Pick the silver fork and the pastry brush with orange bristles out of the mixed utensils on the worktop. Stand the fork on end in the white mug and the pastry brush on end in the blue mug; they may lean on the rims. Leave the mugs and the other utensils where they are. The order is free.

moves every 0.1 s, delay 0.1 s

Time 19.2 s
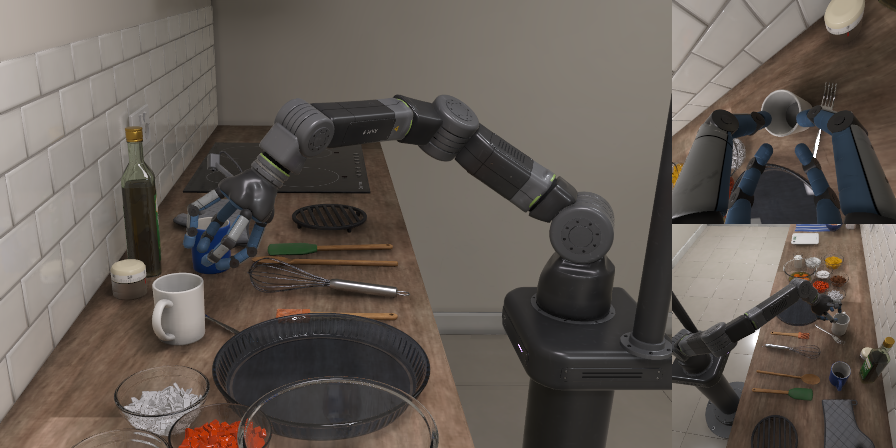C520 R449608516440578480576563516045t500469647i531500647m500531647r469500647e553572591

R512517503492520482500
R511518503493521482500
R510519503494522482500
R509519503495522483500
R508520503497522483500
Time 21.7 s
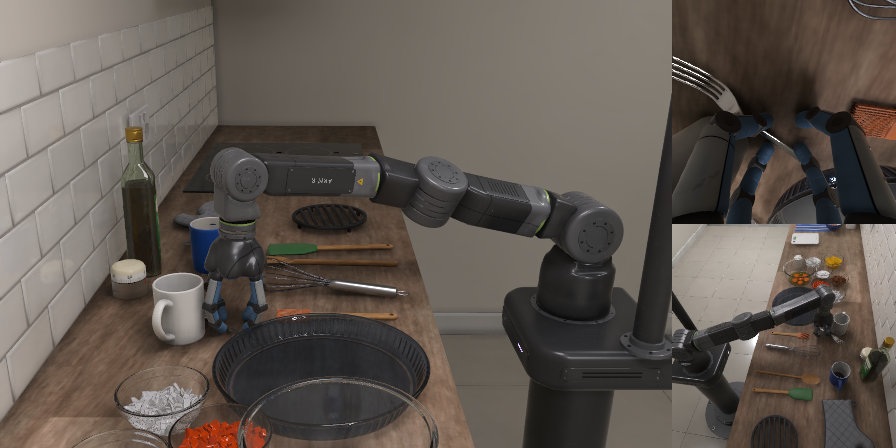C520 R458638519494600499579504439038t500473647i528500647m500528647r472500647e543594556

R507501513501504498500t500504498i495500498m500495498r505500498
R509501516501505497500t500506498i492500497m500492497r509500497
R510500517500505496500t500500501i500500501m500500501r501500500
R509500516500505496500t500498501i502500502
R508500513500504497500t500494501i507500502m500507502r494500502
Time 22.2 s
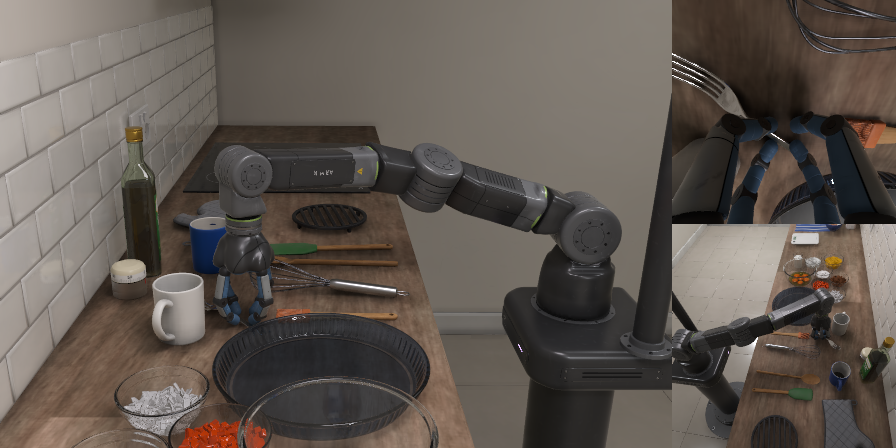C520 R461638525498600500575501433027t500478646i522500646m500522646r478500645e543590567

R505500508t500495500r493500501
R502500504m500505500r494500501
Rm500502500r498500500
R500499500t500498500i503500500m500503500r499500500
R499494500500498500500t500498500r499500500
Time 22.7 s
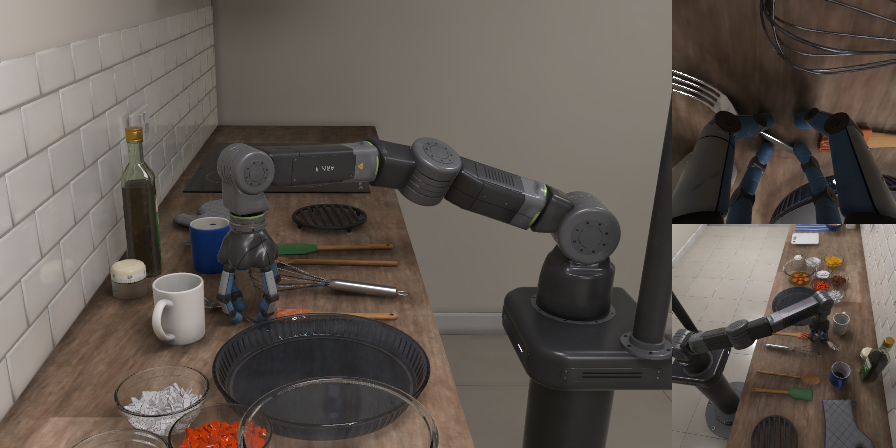C520 R463638528500600500573500431039t500472647i528500647m500528647r471500647e543588571

R499488500500494501500t500498500
R498486501500488502500
R497486502500483502500
R495488502501481503500
R494489502501480503500
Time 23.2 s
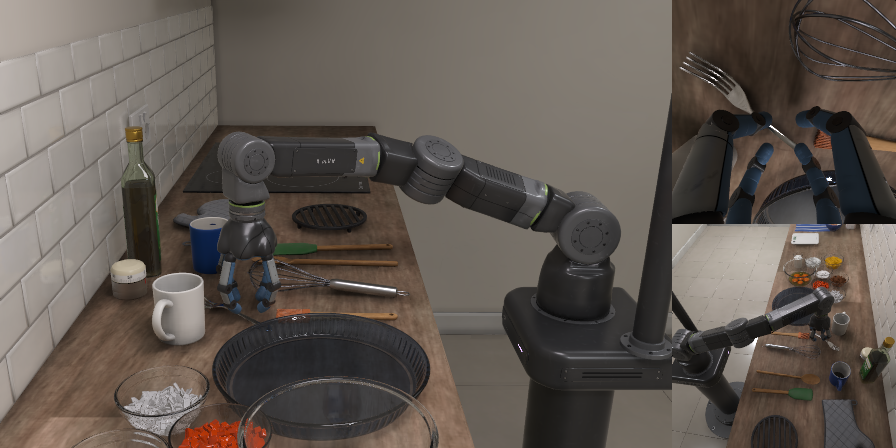C520 R462633529498600500583502444043t500470647i530500647m500530647r470500647e543587570

R493491504501480503500
R492493505500480503500
R491495504500480503500
R490496505500480503500
R490498504501480503500
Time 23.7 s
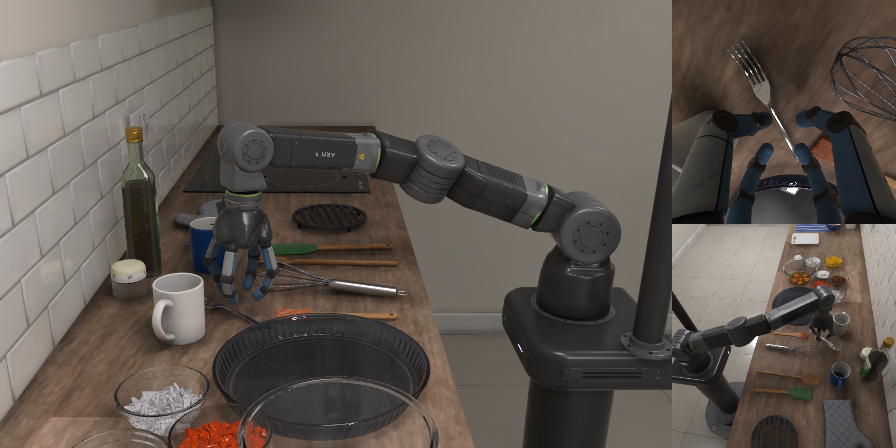C520 R458629530493600499596507474043t500470647i530500647m500530647r470500647e544587569

R490499505501481503500
R492501503500484502500
R493501503500488502500
R496501502500493501500
hold
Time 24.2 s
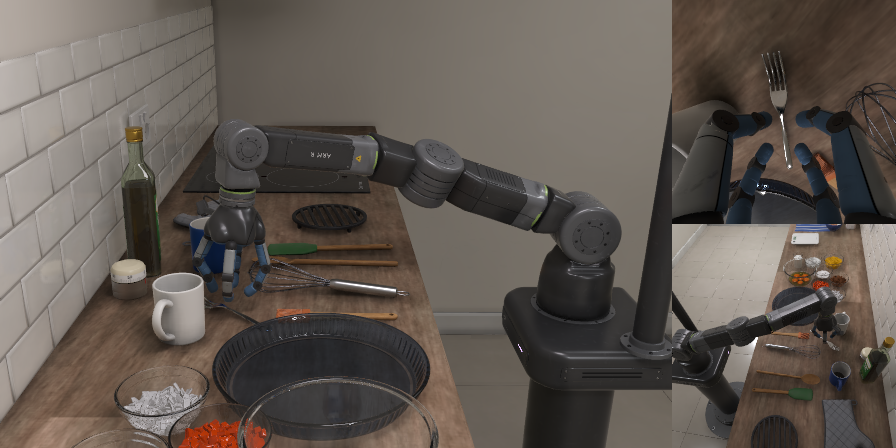C520 R454629532490599497599510501043t500470647i530500647m500530647r470500647e543588568

R500500500500499500500
hold
R500500500
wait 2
R499505499500498499500
R498511498501495499500
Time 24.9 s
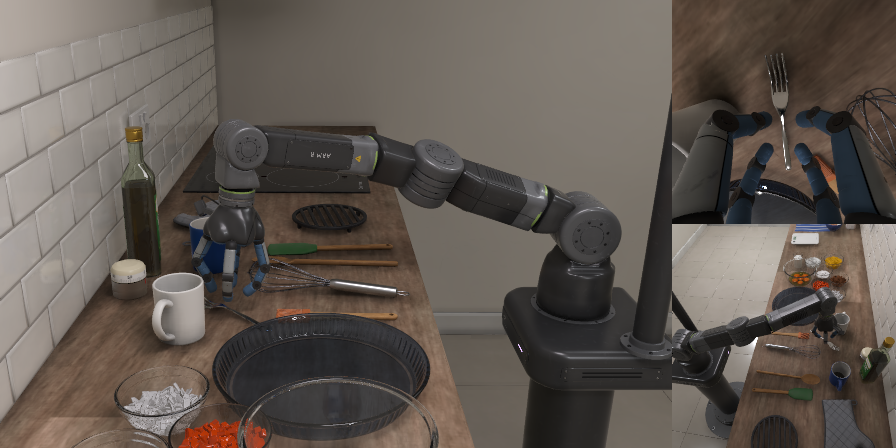C520 R454629532489599497599511502043t500470647i530500647m500530647r470500647e543588568

R498514497501493499500
R498513497501493499500
R498514497501495499500
R499514498
R499512500500499499500
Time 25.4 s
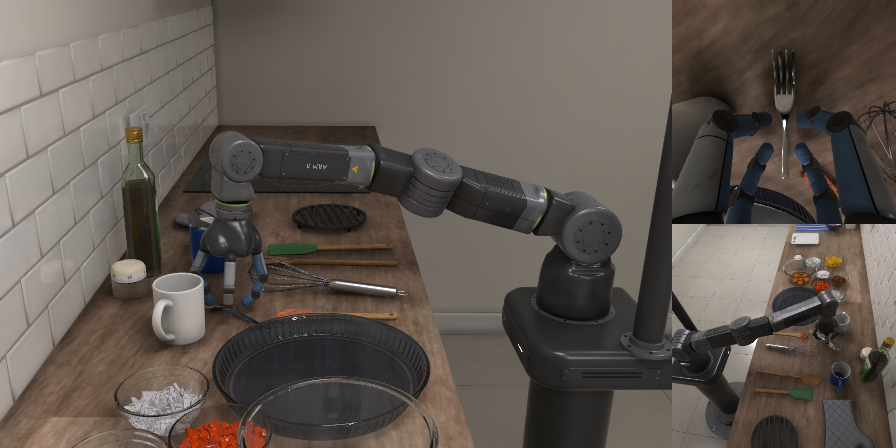C520 R453635531492600498599509512043t500470647i530500647m500530647r470500647e542592564

R500511500500500499500
hold
hold
Rt500503500i497500500m500499501r504500500
R499504500500500500500t500508500i491500500m500494501r509500500
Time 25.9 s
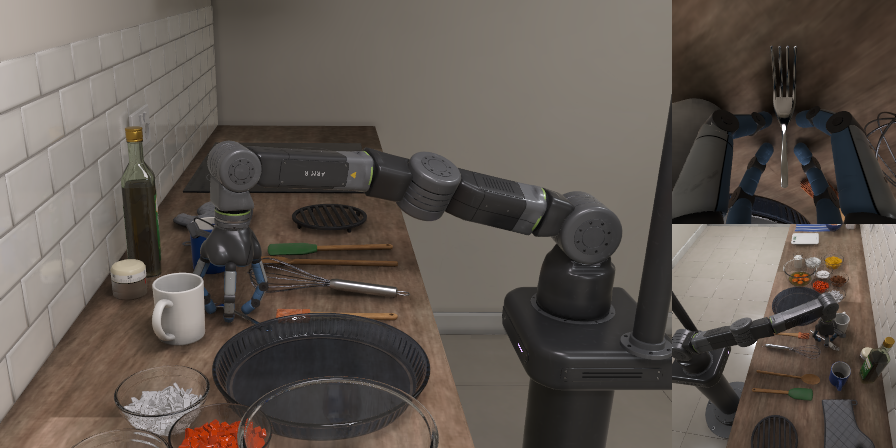C520 R454638531493600498599507512042t500470647i530500647m500529646r470500647e542593564

Rt500512500i488500500m500490501r513500500
Rt500512500i487500500m500490501r513500500
Rt500511500i489500500m500489501r507500499
Rt500505500i494500499m500496500r507500499
Rt500504499i495500499m500495500
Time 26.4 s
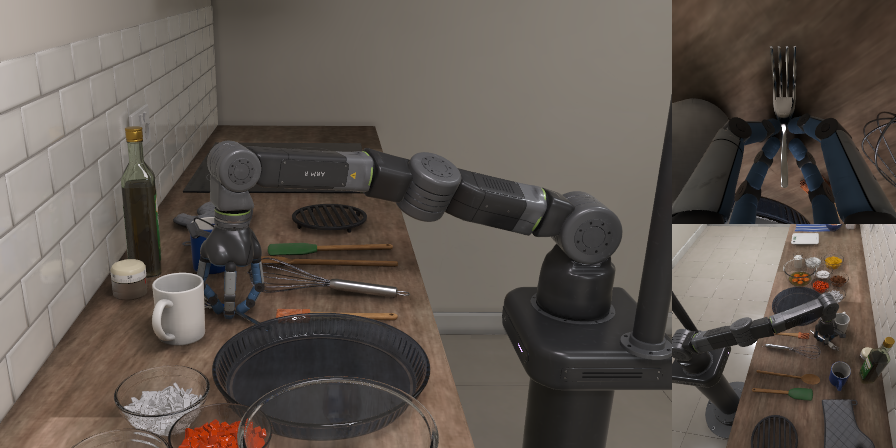C520 R454638531493600498599507512017t500484647i517500647m500518646r484500647e542594564

R499504499i496500498m500497499r503500499
Rt500506497i491500496m500493497r507500496
Rt500506497m500493497r507501496
Rm499494497
Ri494498497
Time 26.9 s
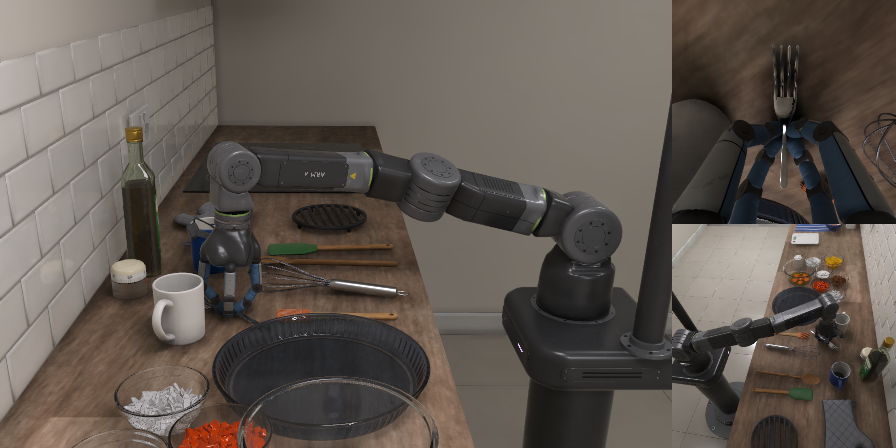C520 R453639531493600498599507512009t500488646i513501646m501514645r488499646e542594564

hold
hold
R499497499
R499492499500500501500
R500484499502500503500
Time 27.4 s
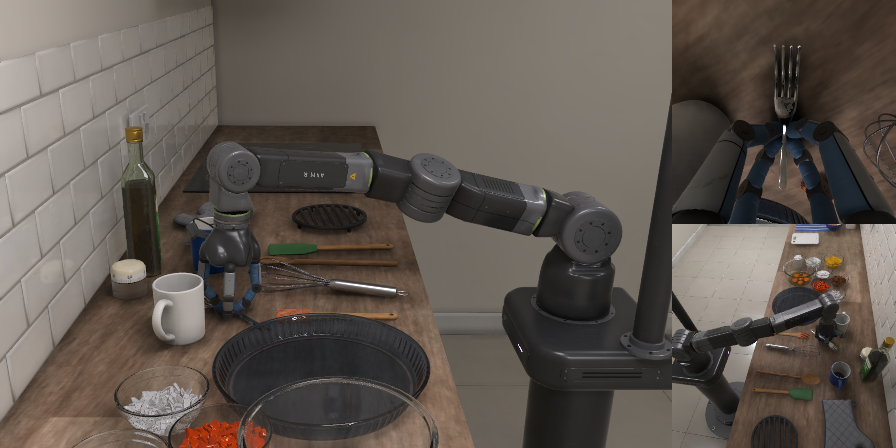C520 R453638531493600498599507512009t500488646i512501645m501513645r488499646e542594564

R500479499503500505500
R499476498505500506500
R498475496507500508500
R497472493509500510500
R495469492509500512500
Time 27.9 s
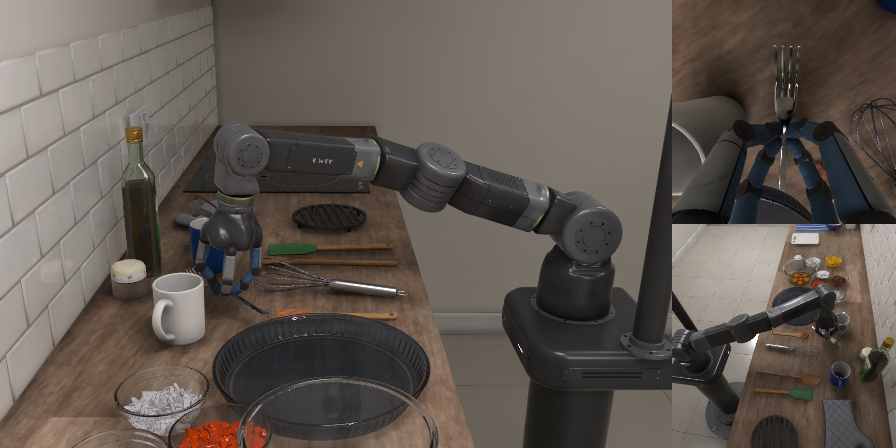C520 R452628530483598506598516513009t500488646i512501646m501513645r488499646e544589563

R494472491508500511500i494497498m498495498r505503498
R495479493506500509500
R497489495504500505500
hold
R500499499
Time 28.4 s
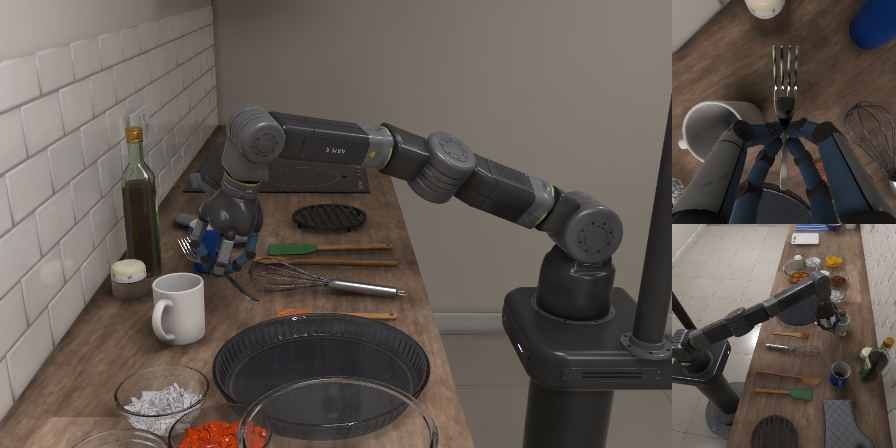C520 R450618527470594516595528515009t500488646i513501646m501513645r487499646e546583559

hold
Ri494496497m497495498
R498496499501499502500
R496489497502496505500
R493480494503493509500
R490471491504490513500
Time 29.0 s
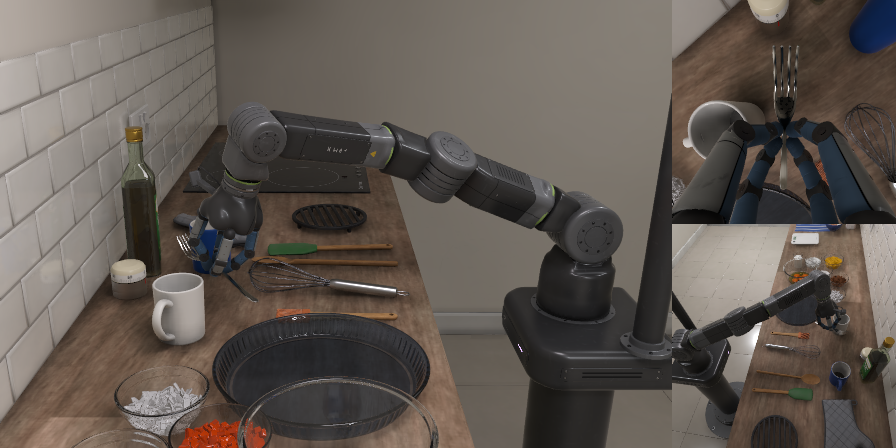C520 R449616527467593516594530518009t500488646i513501646m501514646r487499646e547582559

R488468489505488515500
R487466489505487517500
R486468488505486517500
R486469488505486517500
R486472488506487516500
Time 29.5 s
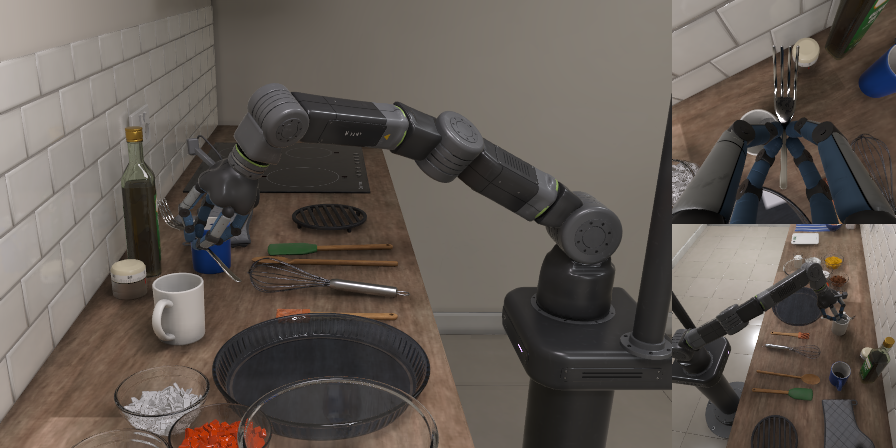C520 R443601522443581515579549537009t500488646i513501646m501514646r487499646e551574564

R487473489506487517500
R487476489505487517500e505491516
R486478490505487517500
R485482489505486517500
R486485489506486517500
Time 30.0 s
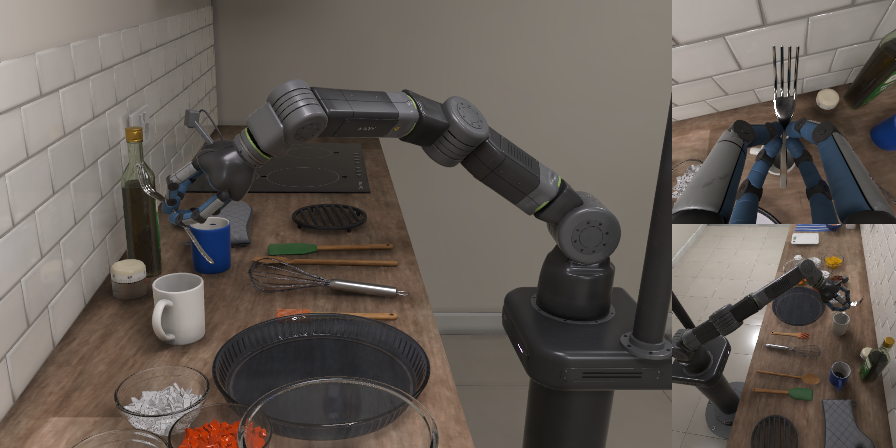C520 R436589516421561507553562557009t500488646i513501646m501514646r487499646e553569570

R486493491505487516500
R488501492505488515500i493496496m497494497r506504497
R492513494504490513500
R498526495503492510500
R501538496502494505500
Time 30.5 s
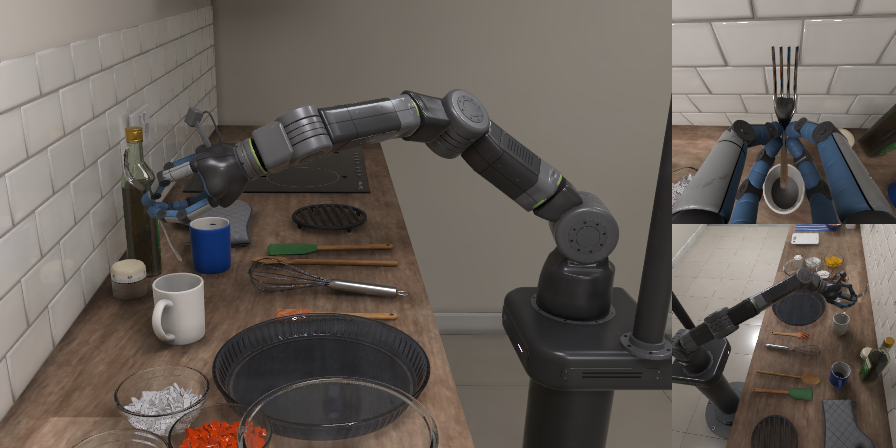C520 R430586512408539494524566571009t500488646i512501646m501514646r487500646e555567577

R502546499501497499500
R501545499501499495500
R500537500501500493500
R500528499501500494500
R501523500500500496500
